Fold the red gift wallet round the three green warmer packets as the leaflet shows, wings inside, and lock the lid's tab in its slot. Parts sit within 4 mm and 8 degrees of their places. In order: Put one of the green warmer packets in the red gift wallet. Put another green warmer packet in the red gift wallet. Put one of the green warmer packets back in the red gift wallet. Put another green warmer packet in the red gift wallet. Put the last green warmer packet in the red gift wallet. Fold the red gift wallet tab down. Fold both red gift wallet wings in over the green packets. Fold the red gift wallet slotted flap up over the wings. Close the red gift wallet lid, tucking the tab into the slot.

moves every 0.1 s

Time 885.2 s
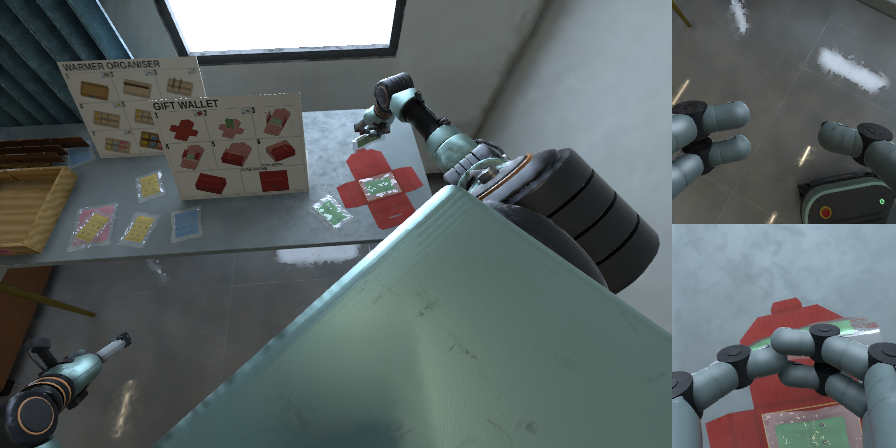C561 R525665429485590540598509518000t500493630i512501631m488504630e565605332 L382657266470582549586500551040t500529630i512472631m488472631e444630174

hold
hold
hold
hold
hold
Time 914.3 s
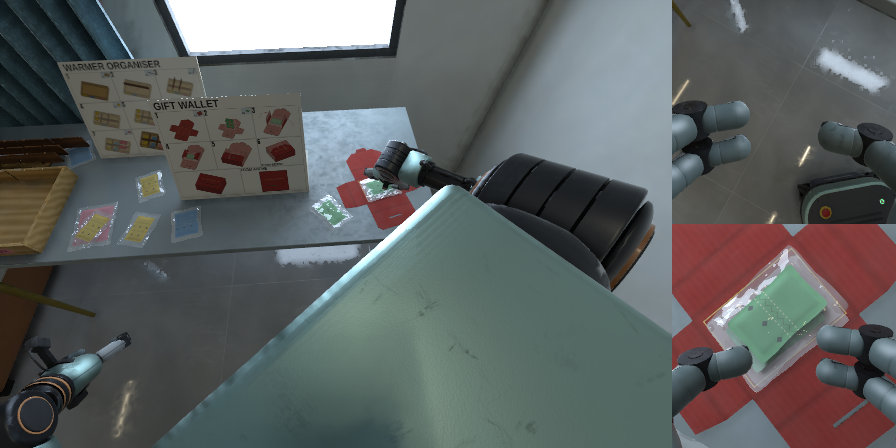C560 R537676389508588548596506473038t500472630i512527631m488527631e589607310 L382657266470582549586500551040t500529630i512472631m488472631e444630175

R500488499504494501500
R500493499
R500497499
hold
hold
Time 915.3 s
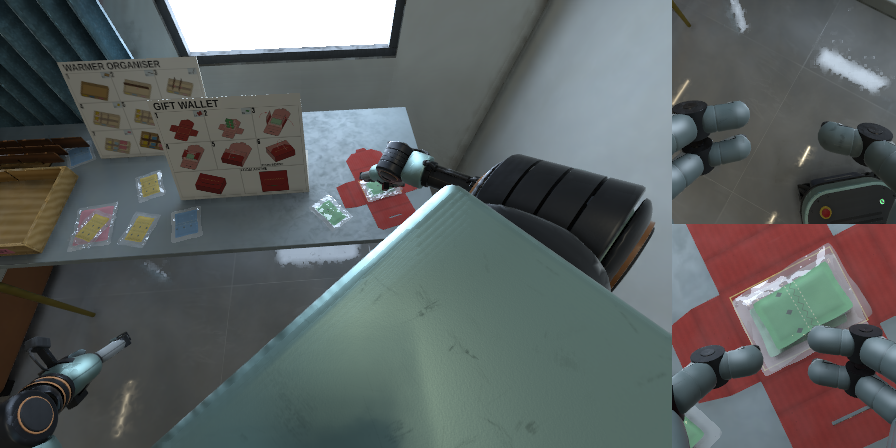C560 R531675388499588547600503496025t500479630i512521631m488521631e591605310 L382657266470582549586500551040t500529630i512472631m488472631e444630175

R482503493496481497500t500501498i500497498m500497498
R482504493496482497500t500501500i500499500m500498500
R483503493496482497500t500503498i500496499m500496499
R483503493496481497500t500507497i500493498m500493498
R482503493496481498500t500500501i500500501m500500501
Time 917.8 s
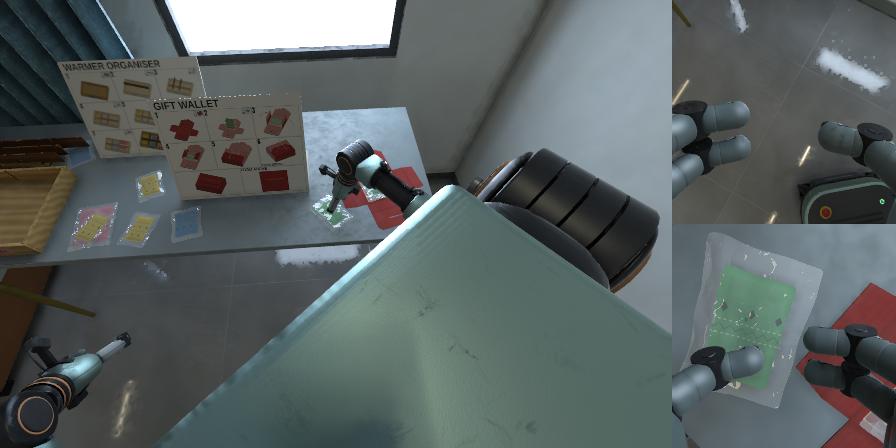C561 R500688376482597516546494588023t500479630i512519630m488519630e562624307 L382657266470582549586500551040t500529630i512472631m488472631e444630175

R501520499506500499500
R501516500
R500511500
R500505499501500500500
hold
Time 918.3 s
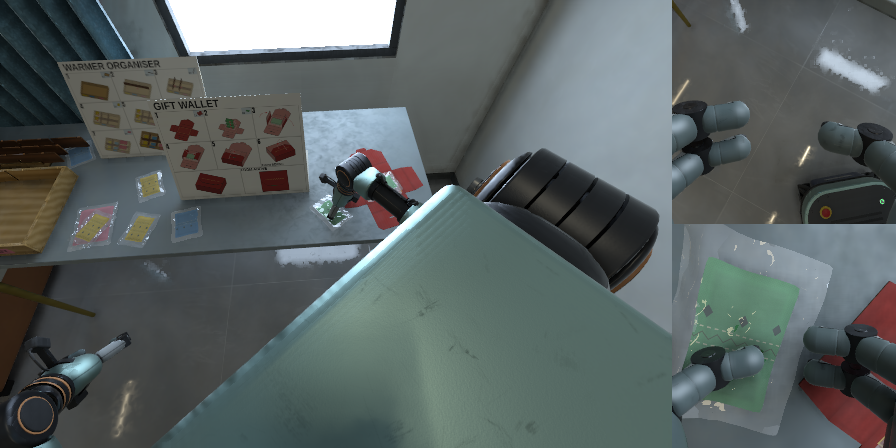C561 R500695376483597520546490588023t500479629i512519630m488519630e559626304 L382657266470582549586500551040t500529630i512472631m488472631e444630175

R499499497
R497499496
R496500495
R495500495
R495499495
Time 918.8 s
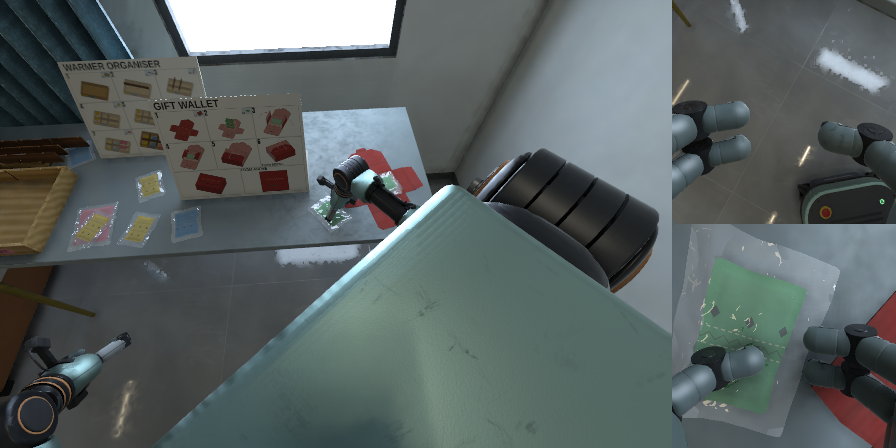C560 R498695375483596520546490588023t500479629i512519630m488519630e558626303 L382657266470582549586500551040t500529630i512472631m488472631e444630175

R496499495499500500500
R498498497498500501500
R499497499496500502500
R501497500495500503500
R501498500495500503500
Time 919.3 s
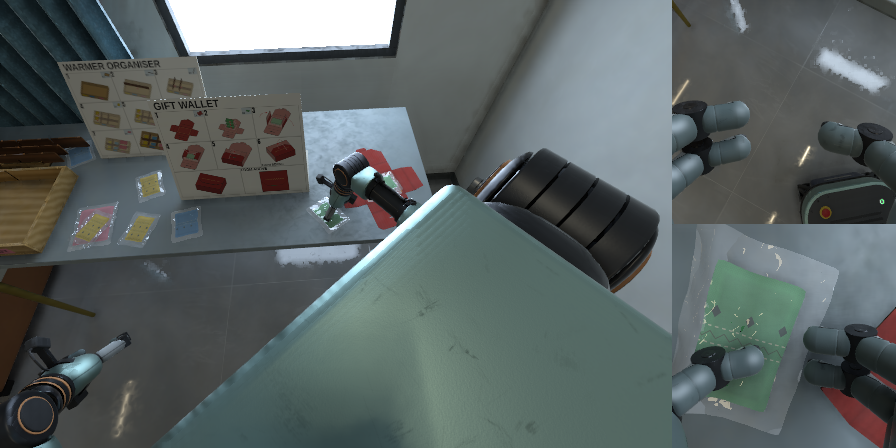C560 R497694374480597514547497588023t500479629i512519630m488519630e558626304 L382657266470582549586500551040t500529630i512472631m488472631e444630175

hold
hold
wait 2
R502501500499501499500
R503503501498502498500
R502503501498502498500
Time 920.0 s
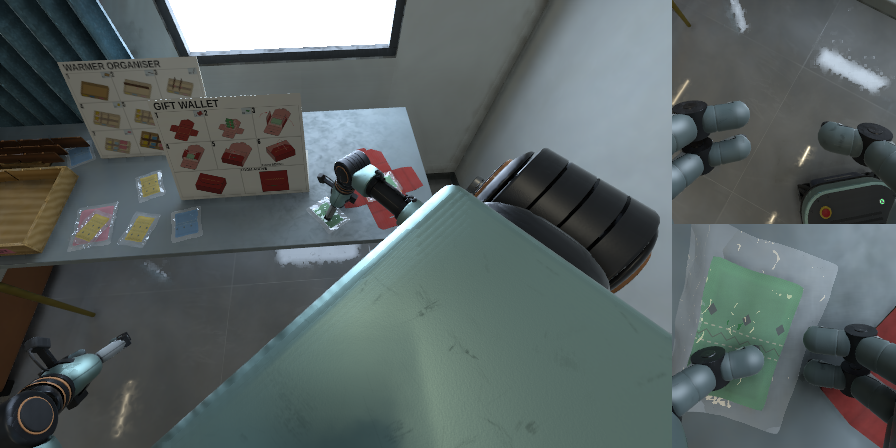C560 R498695374481597511548499588023t500479630i512519630m488519630e558625306 L382657266470582549586500551040t500529630i512472631m488472631e444630175

R501502500499502499500
hold
hold
Rm500501501
Rt500505500i500495500m500496501
hold
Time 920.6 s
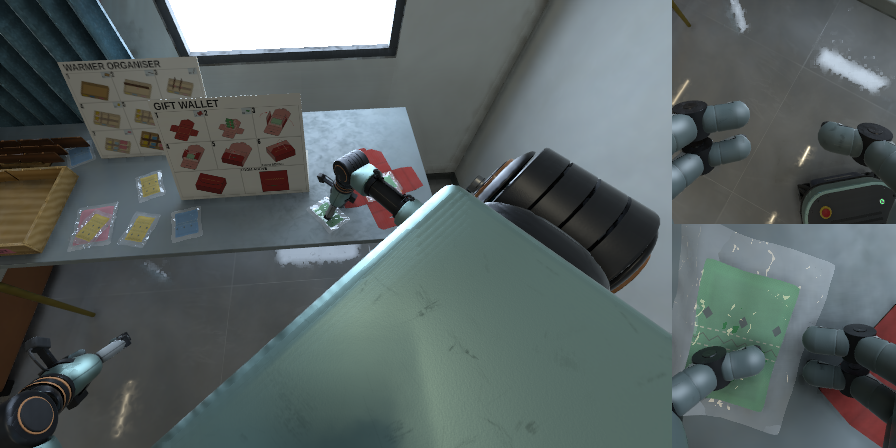C560 R498695374482598511549500587019t500481629i512518631m488518630e557626306 L382657266470582549586500551040t500529630i512472631m488472631e444630175

Ri500495500
R501500499t500503500i500495500m500496500
Rt500503500i500495500m500496500
Ri500495500m500496500
R501501499t500503500i500495500m500496501
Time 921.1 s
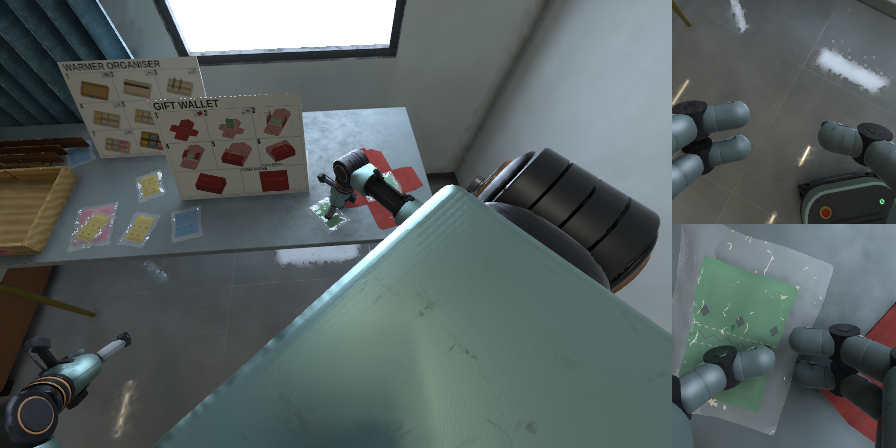C560 R498695374482598511549500587008t500486629i512510631m488512630e557625306 L382657266470582549586500551040t500529630i512472631m488472631e444630175

Rt500503500i500495500m500496501
Rt500504500i500495500m500496501
Rt500504500i500495500m500496501
R500500499t500504500i500495500m500496501
Rt500504500i500495500m500496501
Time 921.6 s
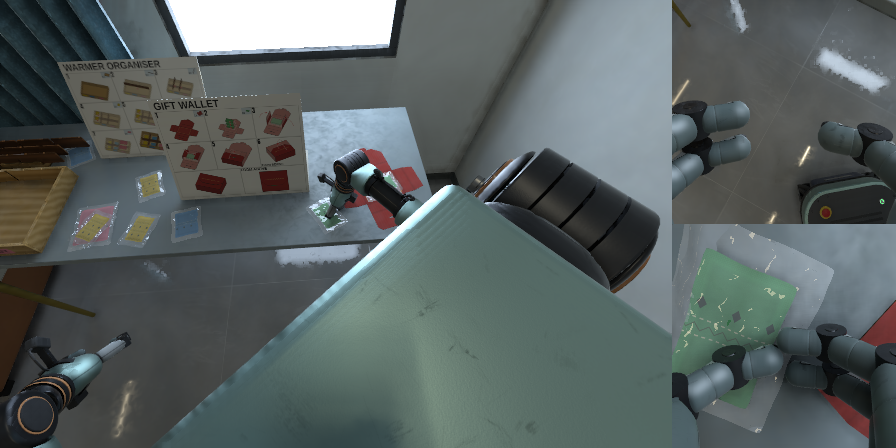C560 R498695375482598511549500587000t500491629i512503631m488508630e557625306 L382657266470582549586500551040t500529630i512472631m488472631e444630175

Rt500504500i500496500m500495500
Rt500504500m500495500
Rt500505500m500495500
Rm500495500
Rt500501498i500498498m500499499
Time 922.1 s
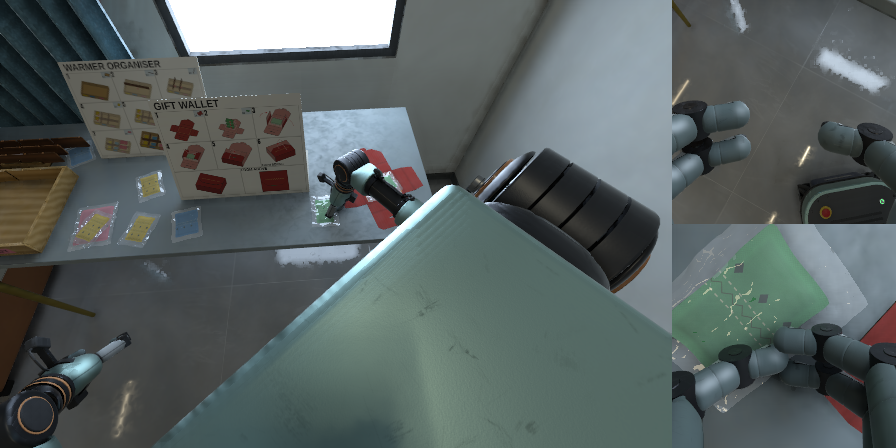C560 R498695375482598511549500587000t500494631i512502632m488504631e557625307 L382657266470582549586500551040t500529630i512472631m488472631e444630175

Rt500503497i500496497m500497498
R501501499t500504497i500495497
R501500499
hold
R502501500
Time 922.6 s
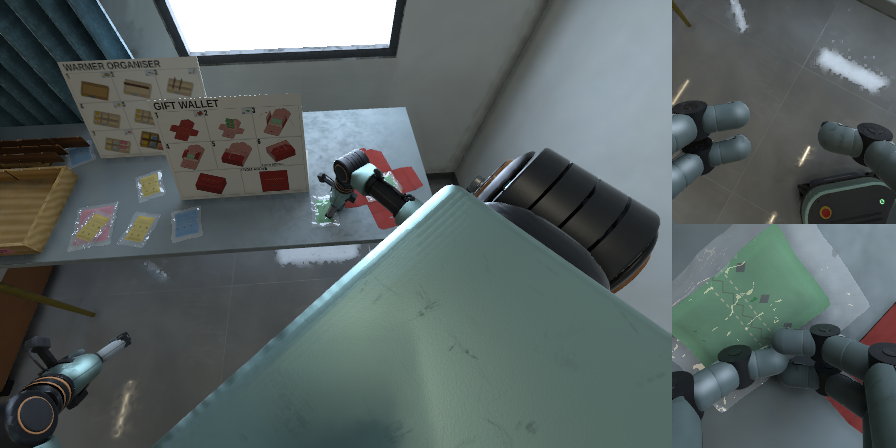C560 R498695374482598511549500587000t500494630i512501631m488504630e557625306 L382657266470582549586500551040t500529630i512472631m488472631e444630175

hold
hold
R501500500
hold
hold
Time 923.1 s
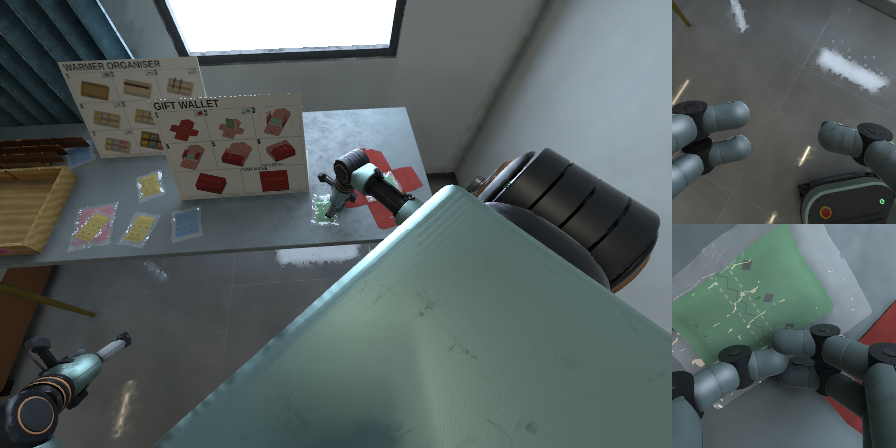C560 R498695375482598510549500587000t500494630i512501631m488504630e557625307 L382657266470582549586500551040t500529630i512472631m488472631e444630175

R501501500
hold
R501500499
hold
hold
hold
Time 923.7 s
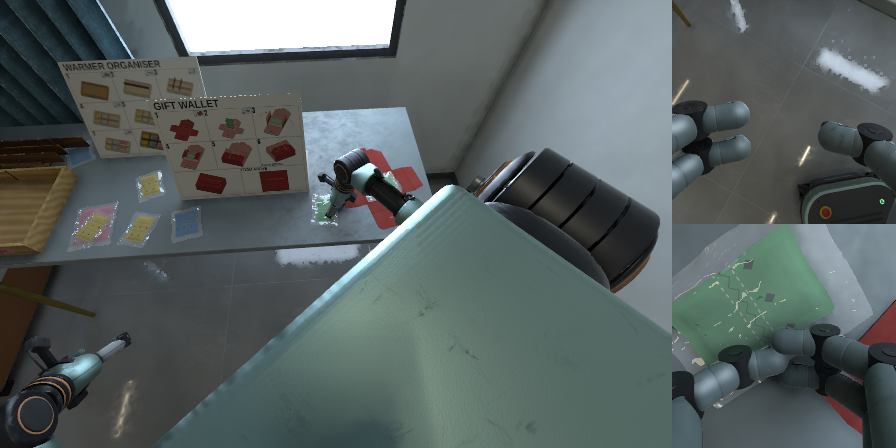C560 R498695375482598511549500587000t500494630i512501631m488504630e557625307 L382657266470582549586500551040t500529630i512472631m488472631e444630175

R500495500498500501500
R500490500495500502500m500497499
R499486500494500503500t500504497
R498483500495499504500
R495478500497499505500
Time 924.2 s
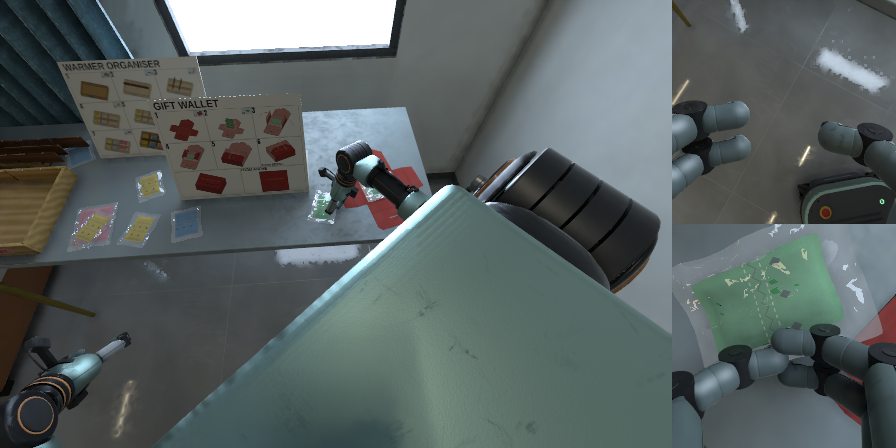C561 R497690374478597503549508587000t500494630i512501631m488503630e559623310 L382657266470582549586500551040t500529630i512472631m488472631e444630175

R492475499499498505500
R489472498500498505500
R488471499501499506500
R488468500502500506500
R490467501502502505500
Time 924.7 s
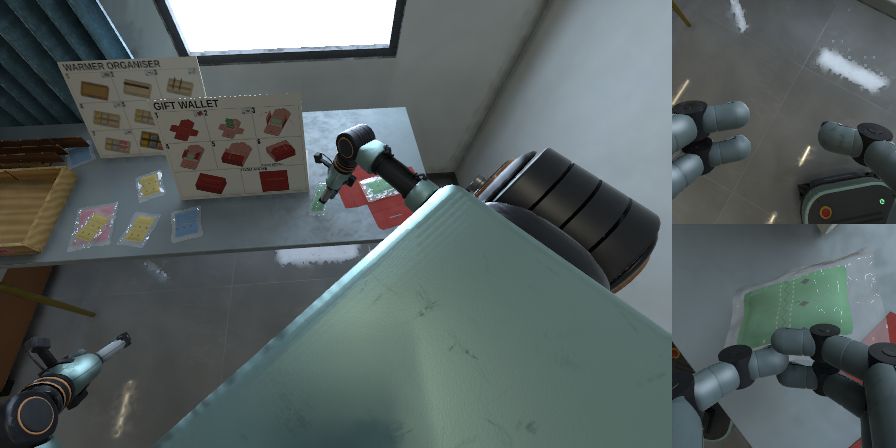C561 R492676375469595503546512588000t500494630i512501631m488503630e563621313 L382657266470582549586500551040t500529630i512472631m488472631e444630175

R498471507502507505500
R509478515502512504500
R519488520502516502500
R525496523502518501500
R528499525502520501500
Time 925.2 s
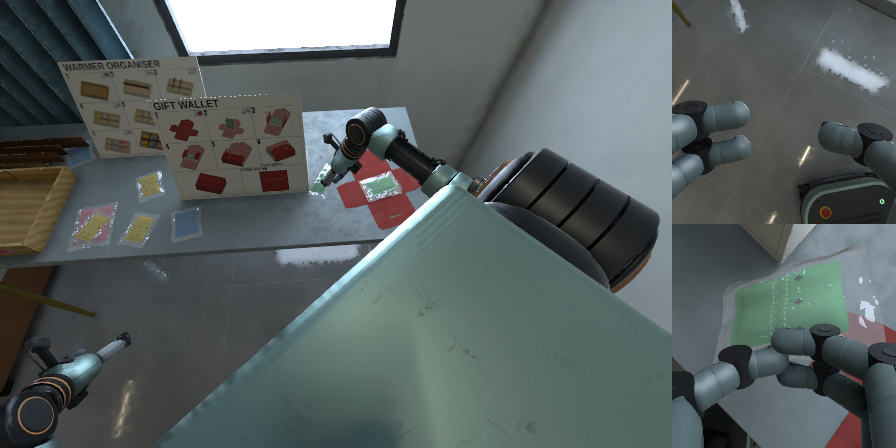C561 R497667383466593514564512576000t500494630i512501631m488503630e572614317 L382657266470582549586500551040t500529630i512472631m488472631e444630175

R528499525503520500500
R527499524503519500500
R527498524503519500500
R528498524502520500500
R527499524502519500500
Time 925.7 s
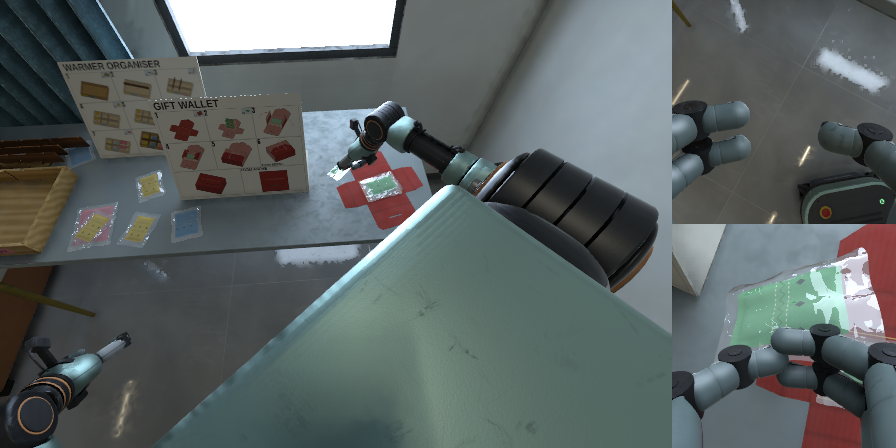C561 R511667397473592529586510549000t500494630i512501631m488502630e579607320 L382657266470582549586500551040t500529630i512472631m488472631e444630175

R525499522503517500500
R524500518503515500500
R523501513502513500500
R522501510501510500500
R520501507501508500500
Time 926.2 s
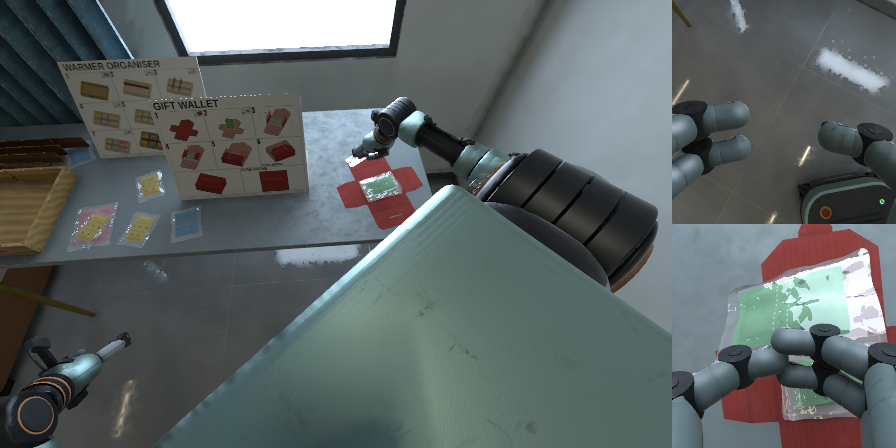C561 R524668406481591537596509526000t500494630i512501631m488502630e583603322 L382657266470582549586500551040t500529630i512472631m488472631e444630175

R518501505501506500500
R515501504501505500500
R513501503501504500500
R508500501501503499500
hold
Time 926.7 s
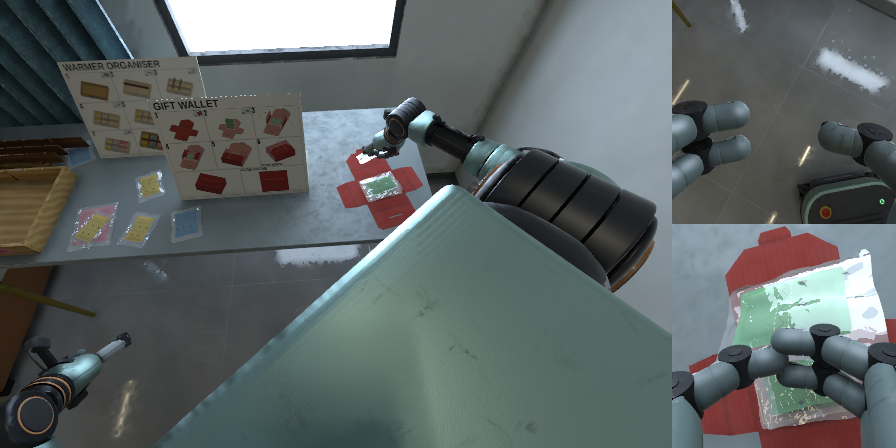C561 R531669409485590540598508518000t500494630i512501631m488502630e586600322 L382657266470582549586500551040t500529630i512472631m488472631e444630175

hold
hold
hold
hold
R499499498
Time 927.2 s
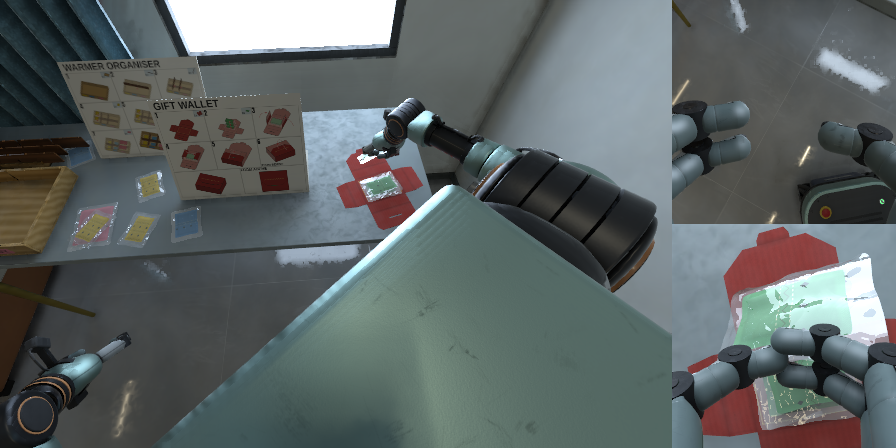C561 R531669409486590540598508517000t500494630i512501631m488502630e586600322 L382657266470582549586500551040t500529630i512472631m488472631e444630175

hold
hold
hold
hold
hold
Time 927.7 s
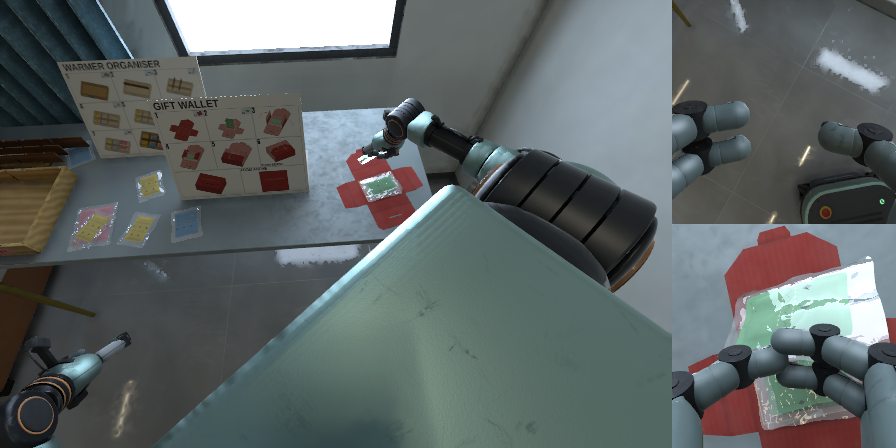C561 R531669409486590540598508517000t500494630i512501631m488502630e585601322 L382657266470582549586500551040t500529630i512472631m488472631e444630175

hold
hold
hold
hold
hold
